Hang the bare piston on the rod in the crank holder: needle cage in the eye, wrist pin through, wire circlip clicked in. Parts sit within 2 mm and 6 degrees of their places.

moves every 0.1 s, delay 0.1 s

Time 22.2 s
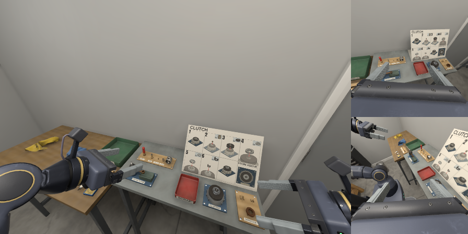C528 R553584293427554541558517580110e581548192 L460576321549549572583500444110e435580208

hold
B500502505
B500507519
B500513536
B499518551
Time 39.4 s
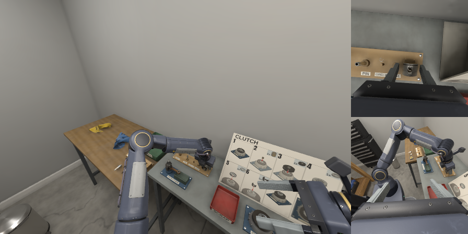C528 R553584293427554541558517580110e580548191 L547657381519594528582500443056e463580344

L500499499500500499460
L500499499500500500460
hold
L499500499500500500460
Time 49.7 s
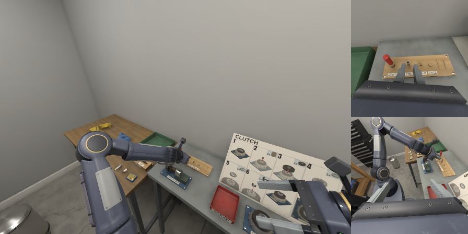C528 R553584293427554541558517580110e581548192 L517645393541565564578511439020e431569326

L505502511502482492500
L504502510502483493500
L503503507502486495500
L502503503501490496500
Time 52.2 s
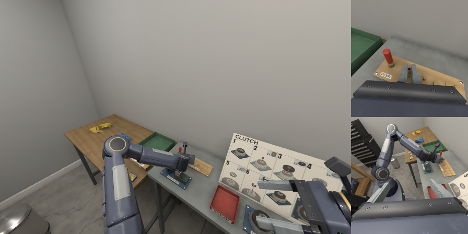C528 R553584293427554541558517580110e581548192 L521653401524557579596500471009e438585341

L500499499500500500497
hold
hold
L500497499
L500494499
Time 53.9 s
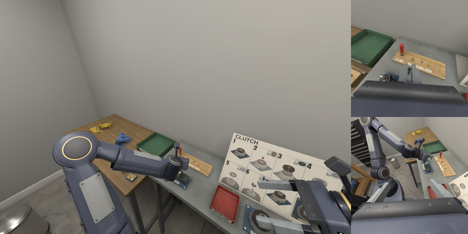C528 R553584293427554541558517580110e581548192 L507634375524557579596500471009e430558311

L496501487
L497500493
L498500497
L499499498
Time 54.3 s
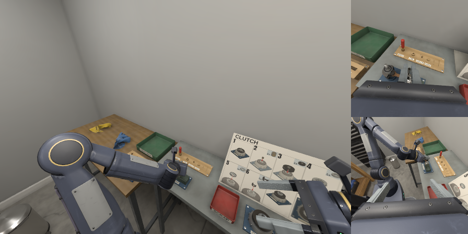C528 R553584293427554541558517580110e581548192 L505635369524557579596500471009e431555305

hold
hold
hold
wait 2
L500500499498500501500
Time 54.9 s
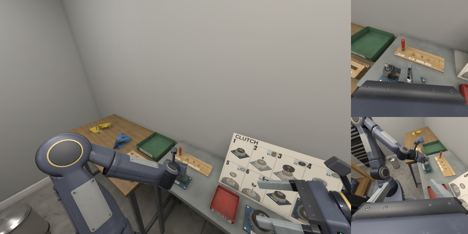C528 R553584293427554541558517580110e581548192 L505635368524557578596500471009e431554304

L500502499494500502500
L500502499491500503500
L499503499489500504500
L499503499489500503500
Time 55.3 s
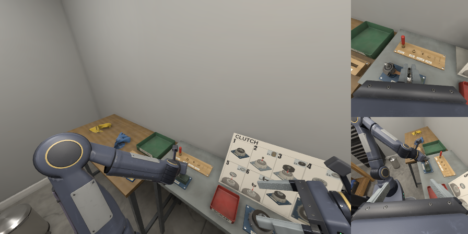C528 R553584293427554541558517580110e581548192 L505636368521566572596501471009e433552302

L500502499490500503500
L500502499492500502500
L500503498
L499502499
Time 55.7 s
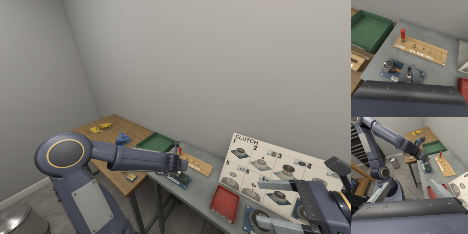C528 R553584293427554541558517580110e581548192 L505637368519575563596500471009e434552302

L499501499
L500501500
L500501500501500500500
L500500499504499499500
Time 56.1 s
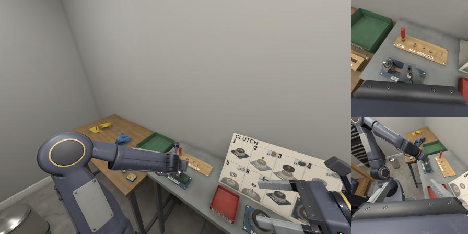C528 R553584293427554541558517580110e581548192 L505638368519575563596500471009e433553304

L499500497507500498500e499500500
L498500496509500498500
L498501496509500497500
L499501496509500497500
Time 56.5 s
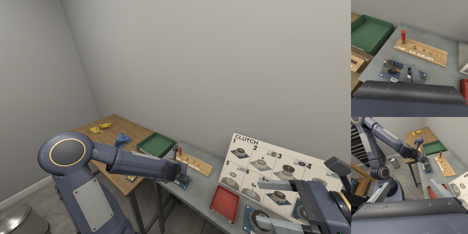C528 R553584293427554541558517580110e581548192 L505639368520568570596501471009e433553304

L498502497508500498500
L499502497508500498500
L500502497506500498500
L500503498
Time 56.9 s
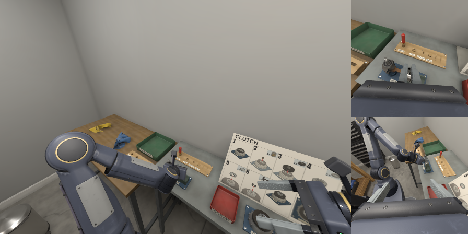C528 R553584293427554541558517580110e581548192 L504640366523558578596501471009e431556308

L500504499
L500505500
L500505499
L499505499
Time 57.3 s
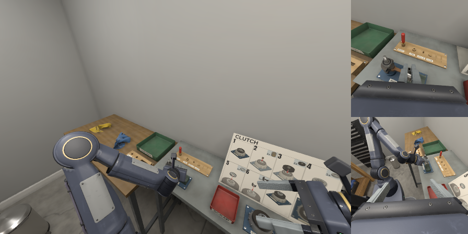C528 R553584293427554541558517580110e581548192 L504642366523557579596500471009e430560313

L499504499
L500504499
hold
hold
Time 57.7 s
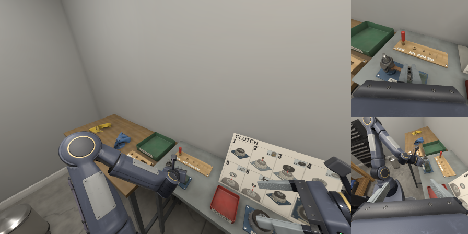C528 R553584293427554541558517580110e581548192 L505644366523557579596500471009e430562316

hold
L499499499500500500505
hold
hold
hold
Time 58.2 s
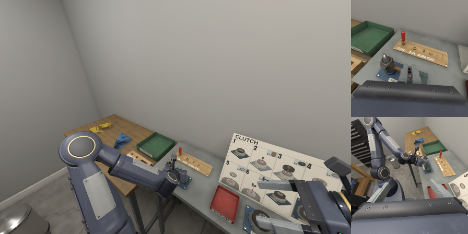C528 R553584293427554541558517580110e581548192 L504644366523557578596500471009e429562316

hold
hold
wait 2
L500497499
L500494500
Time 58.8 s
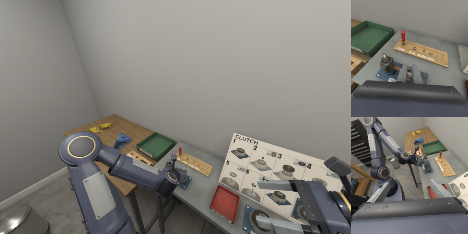C528 R553584293427554541558517580110e581548192 L504644366523557578596500471014e429562316

L502492502497501501500
L505490505494502503496
L510490510491503505500
L514493513488504506500
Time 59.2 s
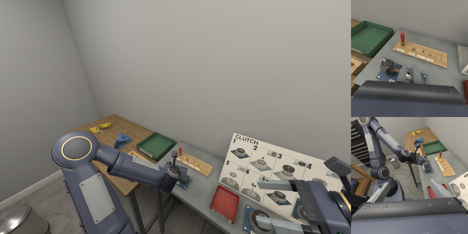C528 R553584293427554541558517580110e581548192 L505641368523561576595501470014e431557310

L516496516486505506500
L517500517485505507500
L517505516484505507500
L517508516484506507500e507530541
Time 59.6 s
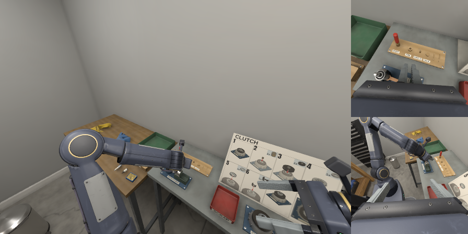C528 R553584293427554541558517580110e581548192 L512639375521577561593504464009e435559315

L517510516485506508500
L517510516485505508504
L517510516485505507500
L517510517484505507500
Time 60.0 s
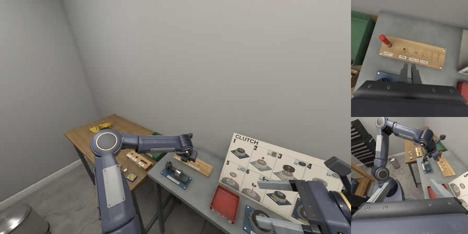C528 R553584293427554541558517580110e581548192 L520643382515591539589504455009e440571332

L517510516485505507500
L517511516486505507500
L514513514487505507500
L511514512488504506500
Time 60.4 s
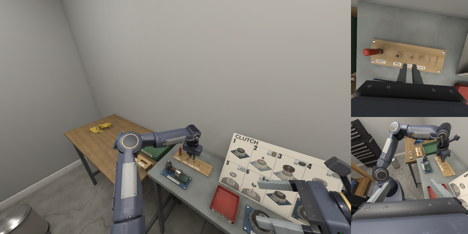C528 R553584293427554541558517580110e581548191 L527649390507599515585502448013e454584345

L507514509492503504500
L504512505495502503500
L501508502
L500503500499500500500
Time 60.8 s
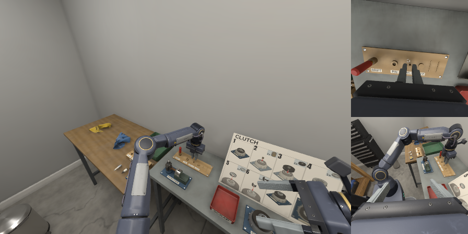C528 R553584292427554541558517580110e580548191 L531655394500600501582500443013e465592350

hold
hold
hold
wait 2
L502501500
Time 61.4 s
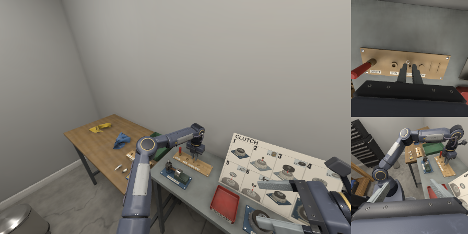C528 R553584293427554541558517580110e581548191 L531656394500600500582500443013e466593350

L504503501
L505506501
L505508501
L503509500501500500500
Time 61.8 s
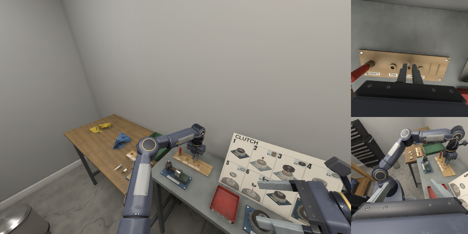C528 R553584293427554541558517580110e580548191 L533657395500600500582500443013e468594351

L500508500
L499506500
L499504499
L500503499
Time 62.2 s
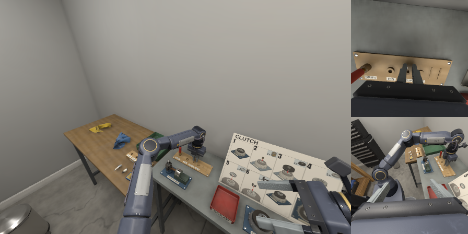C528 R553584293427554541558517580110e581548191 L533661395500600500582500443013e468596351

L500502500
L501502501
L501502502
L502502502
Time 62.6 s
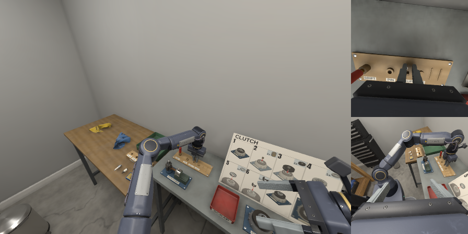C528 R553584293427554541558517580110e581548192 L534662395500600501582500443013e469597352

L502502503
L502502503
L502502503
L502502503
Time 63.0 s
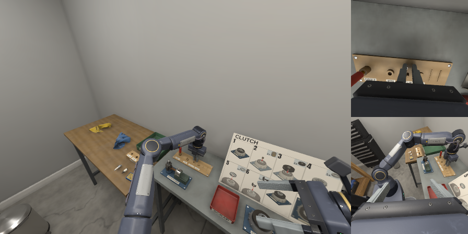C528 R553584293427554541558517580110e581548192 L534662397500600500582501443013e470597352

L502502503
L502502503
L502502502
hold
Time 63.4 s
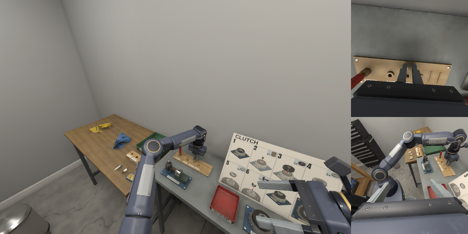C528 R553584293427554541558517580110e581548192 L535662398500600500582501443013e472598352

L501501500
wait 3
L500502500
L501502500
L502502501
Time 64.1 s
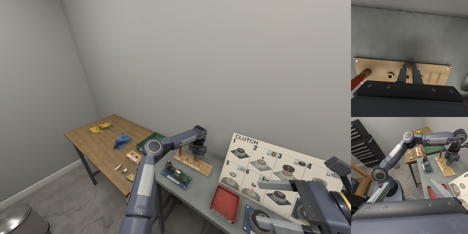C528 R553584293427554541558517580110e581548192 L535662398500600500582501443013e472598352

L502502502
L502502503
L502502503
L502502503
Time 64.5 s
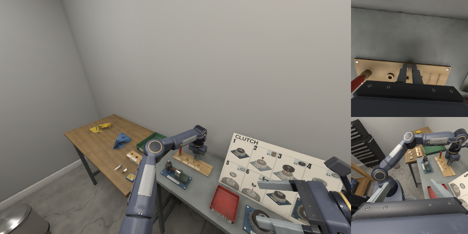C528 R553584293427554541558517580110e581548192 L536662399500600500582501443013e473599352

L502502503
L502502503
L502502502
L502502502
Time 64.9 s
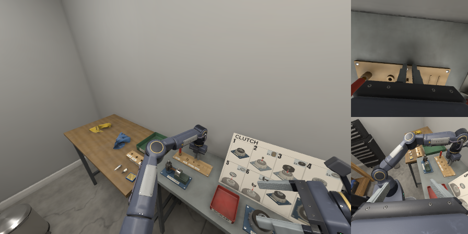C528 R553584293427554541558517580110e581548192 L537662400500600500582501443013e475599352

L502502502
L502501502
L502501502
hold
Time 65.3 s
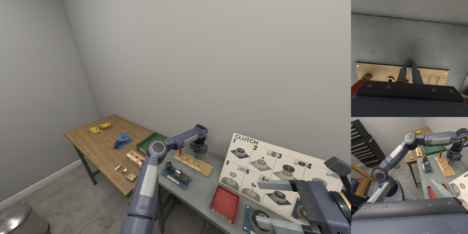C528 R553584293427554541558517580110e581548192 L538662401500600500582501443013e477600352

hold
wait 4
L500501500
L501501501
hold
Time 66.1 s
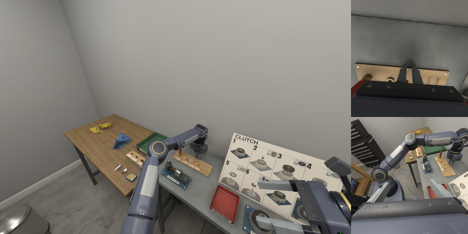C528 R553584293427554541558517580110e581548192 L538662402500600500582500443013e477600352

L501500501
L500499500
L500497500
L499495500502500498500
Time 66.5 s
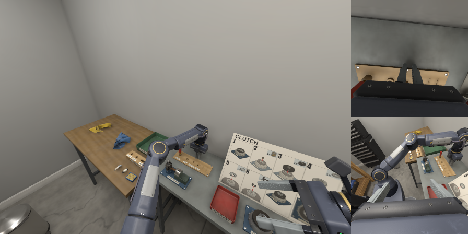C528 R553584293427554541558517580110e580548191 L538662402500600500582500443013e478600352

L499493500506500496500
L498494500510500493500
L498495500513500491500
L498495501514500490500
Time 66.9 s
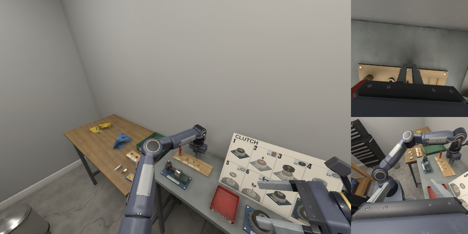C528 R553584292427554541558517580110e580548191 L538660403507599511582501443013e471597352

L499496501514500490500
L498497501514500490500e470493494
L498499500515500489500
L498500500515500490500
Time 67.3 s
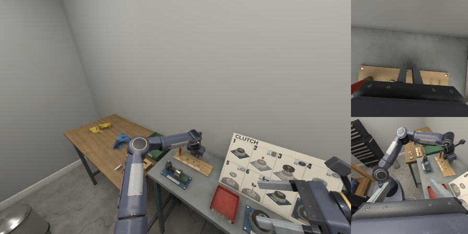C528 R553584293427554541558517580110e581548191 L537658403522592532582501443013e457592349

L498500501514500490500
L499501501513501490500
L499501500510501493500
L499500499506500496500
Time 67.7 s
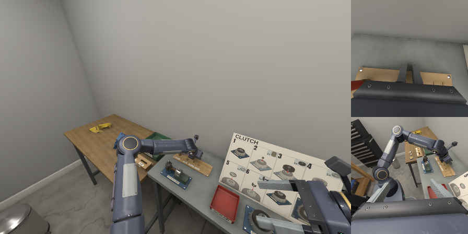C528 R553584293427554541558517580110e581548191 L537659404534580550582500443013e449588346

L500499499503500498500
hold
hold
hold
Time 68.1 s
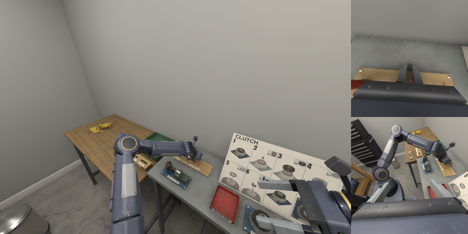C528 R553584293427554541558517580110e581548191 L537659404537577553582500443013e447587345

hold
hold
L499499499500500500496
hold
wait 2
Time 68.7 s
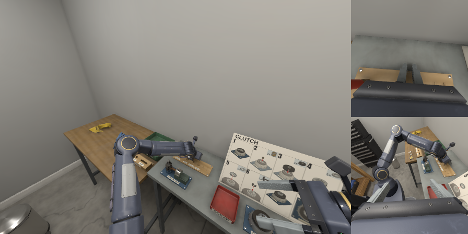C528 R553584293427554541558517580110e581548191 L537659404537577553582500443013e447587345

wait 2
L500500499500500500505
hold
L500499499
hold
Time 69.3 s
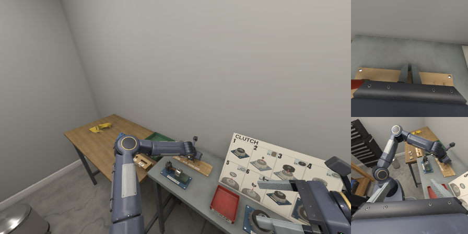C528 R553584293427554541558517580110e581548191 L537659404536577553582500443009e447587345

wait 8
L500499499500500500496
hold
hold
hold
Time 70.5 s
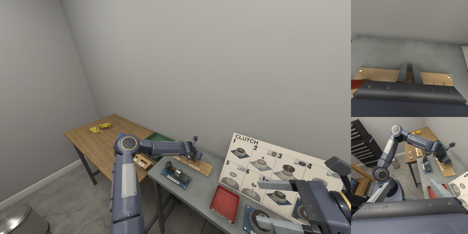C528 R553584293427554541558517580110e581548191 L537659404536577553582500443014e447587345

hold
hold
L499499499501500500504
hold
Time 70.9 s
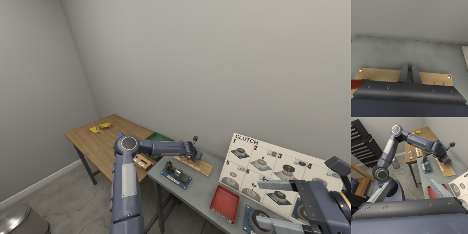C528 R553584293427554541558517580110e581548191 L537659404536577553582500443009e447587345

hold
hold
L500500500
hold
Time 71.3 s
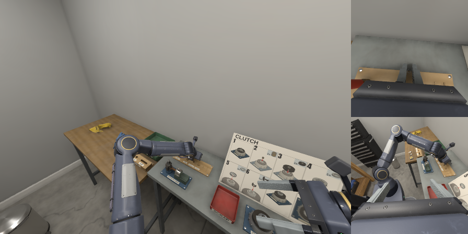C528 R553584293427554541558517580110e581548191 L537659404536576553582501443013e447587345

L500501499500500499500
L500502499
L500502499
L500501499
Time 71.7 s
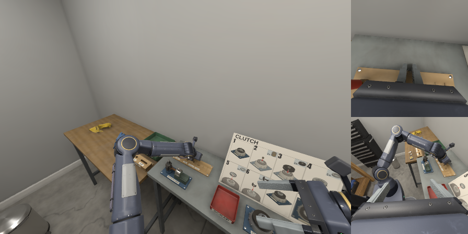C528 R553584293427554541558517580110e581548191 L537660404537576553582500443013e447588345

L500501499
hold
L499500499
hold
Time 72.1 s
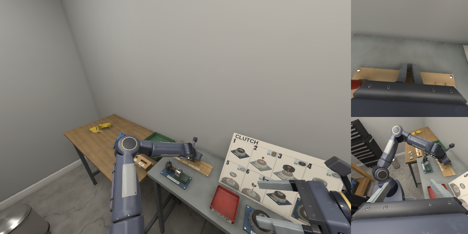C528 R553584293427554541558517580110e581548191 L537661404537576553582500443013e447588346

L499499499500500500496
hold
hold
hold
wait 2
